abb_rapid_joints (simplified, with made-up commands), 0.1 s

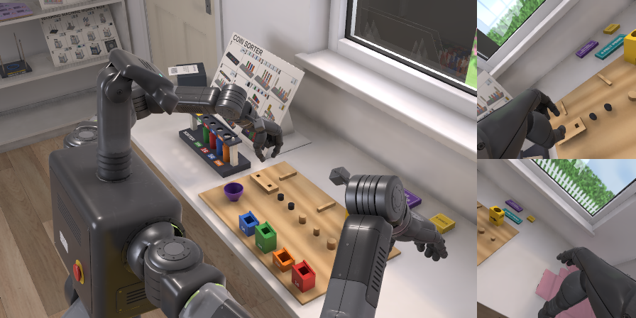R joints 93 85 -50 118 -94 90 -149, 419 -396 273, 0 0 -100, 100 0 0, 96, tips 15 -12 123, 21 106 124, 4 106 125, -13 107 122, -28 104 102. L joints 90 52 -75 112 56 -80 59, 546 209 125, 0 0 -100, -100 0 0, 10, tips 16 -28 123, 16 -64 123, 6 -43 73, -9 -40 65, -21 -39 59. Torso joints 190. Base. Camera -201 -881 985, 43 72 -55, 85 -53 -3
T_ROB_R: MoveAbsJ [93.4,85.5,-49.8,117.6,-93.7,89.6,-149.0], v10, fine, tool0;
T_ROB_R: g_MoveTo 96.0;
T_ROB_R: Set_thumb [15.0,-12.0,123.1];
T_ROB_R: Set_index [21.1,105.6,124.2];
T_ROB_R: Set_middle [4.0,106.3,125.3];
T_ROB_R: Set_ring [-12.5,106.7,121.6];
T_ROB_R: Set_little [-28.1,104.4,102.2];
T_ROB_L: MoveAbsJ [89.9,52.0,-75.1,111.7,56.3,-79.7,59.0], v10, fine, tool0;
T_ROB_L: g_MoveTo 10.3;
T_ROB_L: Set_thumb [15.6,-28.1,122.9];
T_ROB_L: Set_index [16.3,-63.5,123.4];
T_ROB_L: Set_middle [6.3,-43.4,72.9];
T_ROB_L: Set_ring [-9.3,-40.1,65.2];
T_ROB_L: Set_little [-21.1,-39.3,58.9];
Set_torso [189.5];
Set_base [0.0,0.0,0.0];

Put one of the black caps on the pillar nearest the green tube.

T_ROB_R: MoveAbsJ [93.7,85.4,-49.6,117.5,-93.5,90.0,-149.0], v20, fine, tool0;
T_ROB_L: MoveAbsJ [88.0,45.4,-78.5,110.6,50.7,-79.7,65.3], v400, fine, tool0;
T_ROB_L: g_MoveTo 20.3;
T_ROB_L: Set_thumb [15.6,-21.1,124.8];
T_ROB_L: Set_index [15.3,-72.5,125.4];
T_ROB_L: Set_middle [6.3,-43.4,74.7];
T_ROB_L: Set_ring [-10.3,-40.0,65.8];
T_ROB_L: Set_little [-21.9,-39.0,59.5];
Set_torso [188.0];
Set_base [0.1,-0.1,0.0];
